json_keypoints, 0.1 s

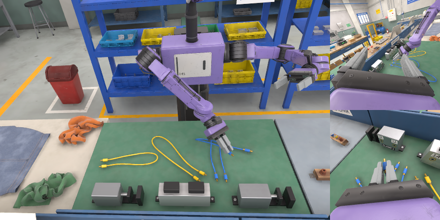R 585 132 127, 64 48 -60, 60 -80 0, 12. L 451 377 361, 60 -80 -7, -75 -52 -41, 94. Base. Camera 1293 -40 972, -76 -9 -64, -4 99 -9
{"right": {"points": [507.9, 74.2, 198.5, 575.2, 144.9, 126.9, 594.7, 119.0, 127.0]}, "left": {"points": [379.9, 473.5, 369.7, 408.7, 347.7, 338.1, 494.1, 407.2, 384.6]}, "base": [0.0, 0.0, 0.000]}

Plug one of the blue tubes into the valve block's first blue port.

{"right": {"points": [514.4, 48.6, 196.4, 597.5, 98.3, 124.8, 606.1, 79.7, 124.8]}, "left": {"points": [379.7, 473.2, 369.8, 408.6, 347.4, 338.1, 494.0, 407.0, 384.6]}}
